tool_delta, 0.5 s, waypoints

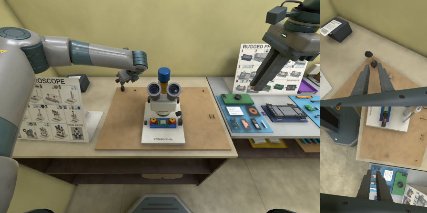R 322 262 332, -1 100 0, -1 0 100, 15. L -211 453 604, -48 75 47, 71 1 71, 24. Base. Head 0 48. Camera 561, 0 74 67, 100 0 0

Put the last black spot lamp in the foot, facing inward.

R499500499500499500500 L502499566500500499500 B500500500 E499500
